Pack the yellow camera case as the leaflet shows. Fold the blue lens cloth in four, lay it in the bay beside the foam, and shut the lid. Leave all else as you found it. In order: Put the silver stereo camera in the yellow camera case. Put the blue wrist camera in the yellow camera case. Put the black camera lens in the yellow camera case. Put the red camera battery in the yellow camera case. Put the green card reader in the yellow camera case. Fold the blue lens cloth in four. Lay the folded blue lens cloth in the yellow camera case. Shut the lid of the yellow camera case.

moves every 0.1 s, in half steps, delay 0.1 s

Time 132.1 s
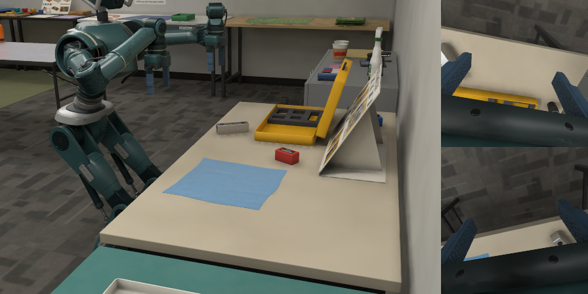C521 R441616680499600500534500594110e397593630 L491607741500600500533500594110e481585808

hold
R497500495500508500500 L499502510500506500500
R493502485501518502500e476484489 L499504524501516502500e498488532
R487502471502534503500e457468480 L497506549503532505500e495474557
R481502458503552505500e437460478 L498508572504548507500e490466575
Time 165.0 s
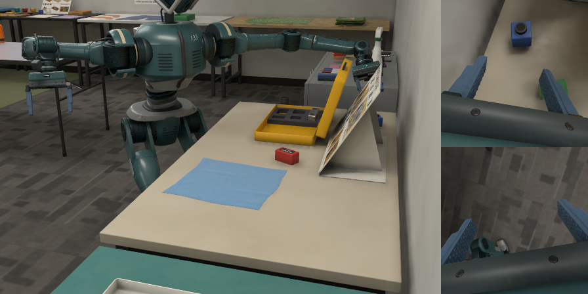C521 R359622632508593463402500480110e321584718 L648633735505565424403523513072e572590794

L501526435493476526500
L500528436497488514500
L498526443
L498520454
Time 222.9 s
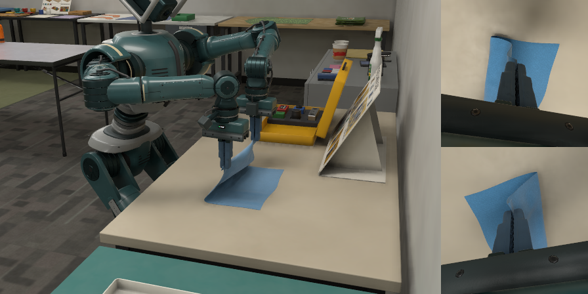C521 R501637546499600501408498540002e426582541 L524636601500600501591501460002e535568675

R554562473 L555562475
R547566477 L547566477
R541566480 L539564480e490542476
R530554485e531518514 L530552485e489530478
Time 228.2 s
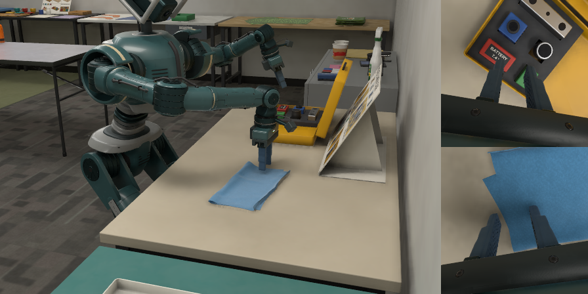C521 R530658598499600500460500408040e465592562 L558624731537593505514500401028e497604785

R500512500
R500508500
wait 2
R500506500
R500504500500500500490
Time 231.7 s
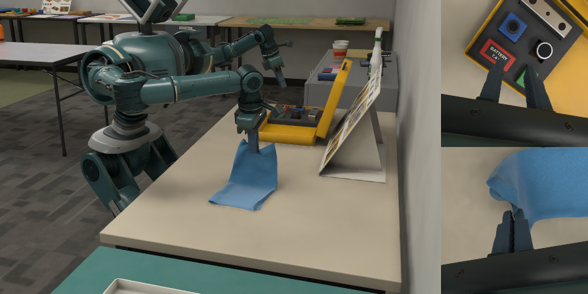C521 R519634571509597521461523411003e441585546 L558624731537593505514499401028e497604785

R474526430522500491500
R476548438520500490500
R480562445518500491500
R483568453514500493500
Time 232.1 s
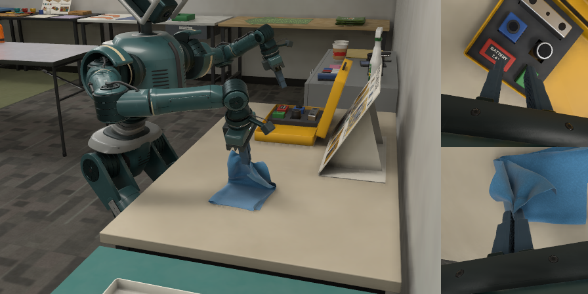C521 R512640555516591537464541416003e429593542 L558624731537593505514500401028e497604785

R487570460513500494500
R490558471509500496500
R494542483505500497500
R496522493
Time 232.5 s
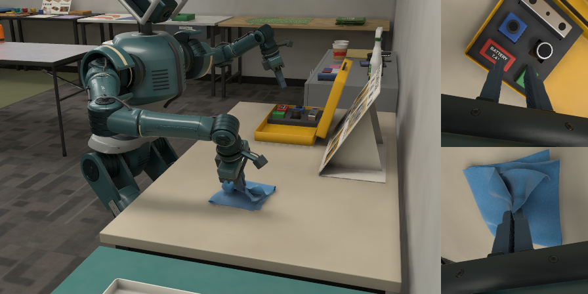C521 R509652547519587545466549420003e427599542 L558624731537593505514500401028e497604785

hold
R500500500500500500500
hold
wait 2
R500500500502502499525
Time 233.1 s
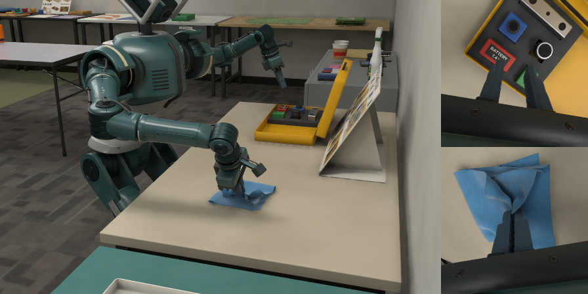C521 R509655546520587546466550420003e427600542 L558624731537593505514500401028e497604785

R501496497
R498486492
R494474487
R488454477
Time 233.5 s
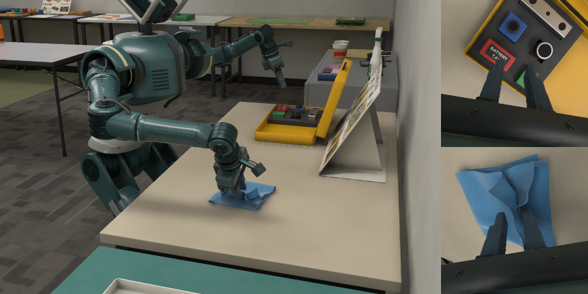C521 R509654546520586546466550421026e427600542 L558624731537593505514500401028e497604785

R488442472498500501500
R501464502487500506500
R515494539477500512500e514474502
R524512562469500513500
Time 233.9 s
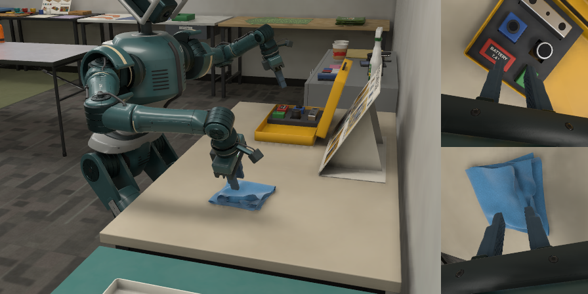C521 R507645542519588543464547419028e426595541 L558624731537593505514500401028e497604785

R526516565469500513506
R525512564469500513500
R524502562469502513500
R521496556470502512500
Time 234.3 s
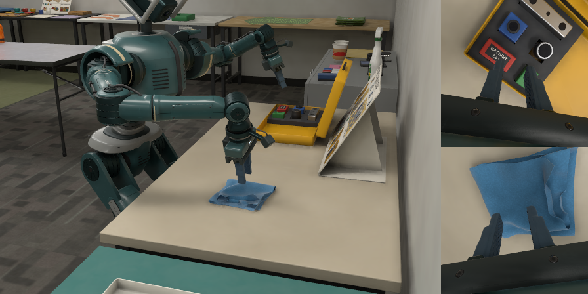C521 R513647556509597521461523411034e433591543 L558624731537593505514500401028e497604785

R518496549474500511500
R512506534482500509500
R508516521489500505500
R504512507
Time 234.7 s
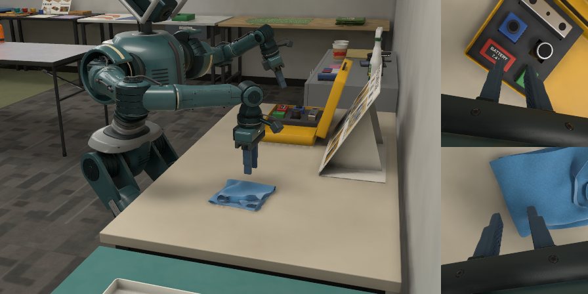C521 R517647567501600502459503409034e444588547 L558624732537593505514500401028e497604785

hold
hold
R500500500
R500502500
R498514501
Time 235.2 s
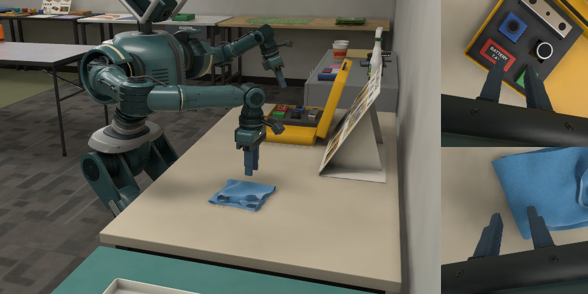C521 R518649568500600501459501409034e446588548 L558624731537593505514500401028e497604785

R496530502
R495544503500498500500
R495548503
R496540502
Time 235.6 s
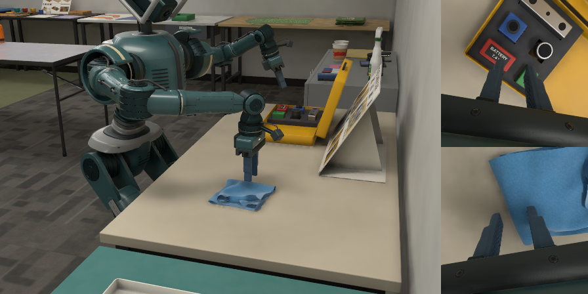C521 R517656568500600501460501408034e445592548 L558624731537593505514500401028e497604785

R498530501
R500516500
R500512500
hold
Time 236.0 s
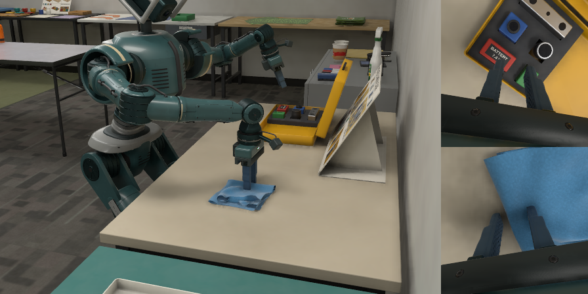C521 R516660568501600500460500408034e445593548 L558624732538593505514499401028e497604785

hold
R500508500
R500506500500500500491
R498506496
R497506495503500501489
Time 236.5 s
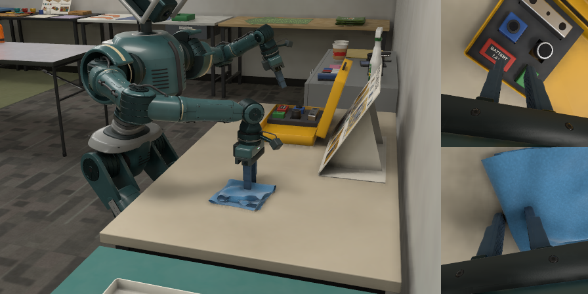C521 R516660568500600499460499408025e446593548 L558624732537593505514500401028e497604785

R496504493
R496506491500500500491
R496506491
R494506492500500500495
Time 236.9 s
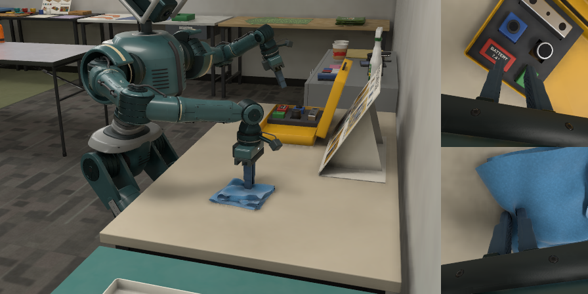C521 R516660566500600500460500408009e445593548 L558624732537593505514499401028e497604785

R496506491
R496506491
R496506493
hold
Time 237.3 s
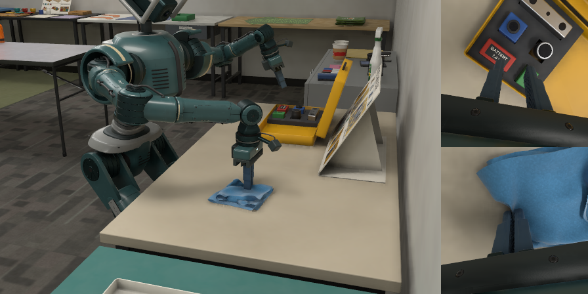C521 R515660565500600500460500408003e444593547 L558624732537593505514499401028e497604785

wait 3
R498504496
R496492497
R497476499
R501452502
